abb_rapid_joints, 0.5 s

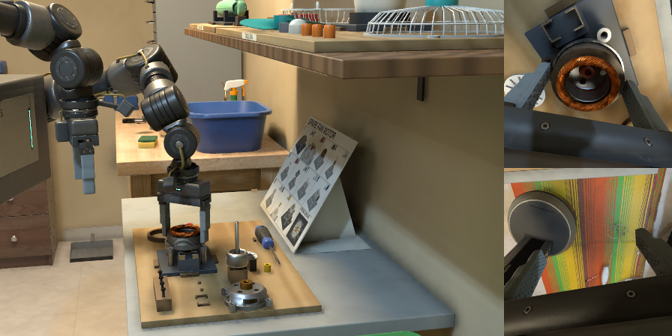R joints 147 37 -125 126 -66 37 -37, 412 -271 255, 0 0 -100, 50 -87 0, 110. L joints 108 -12 -115 70 -69 26 -115, 544 -51 83, 0 0 -100, -95 32 0, 89. Torso joints 654. Base. Camera 915 -1448 558, -15 96 -22, 99 15 -1
T_ROB_R: MoveAbsJ [146.8,36.8,-125.5,125.8,-66.5,36.8,-37.5], vmax, fine, tool0;
T_ROB_R: g_MoveTo 110.0;
T_ROB_L: MoveAbsJ [107.7,-12.4,-114.7,69.6,-68.9,26.1,-115.4], vmax, fine, tool0;
T_ROB_L: g_MoveTo 88.7;
Set_torso [654.1];
Set_base [0.0,0.0,0.0];

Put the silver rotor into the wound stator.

T_ROB_R: MoveAbsJ [143.4,33.8,-125.5,121.4,-65.8,35.5,-38.7], vmax, fine, tool0;
T_ROB_R: g_MoveTo 70.0;
T_ROB_L: MoveAbsJ [110.0,-11.1,-113.4,71.4,-70.2,27.4,-115.3], vmax, fine, tool0;
T_ROB_L: g_MoveTo 89.5;
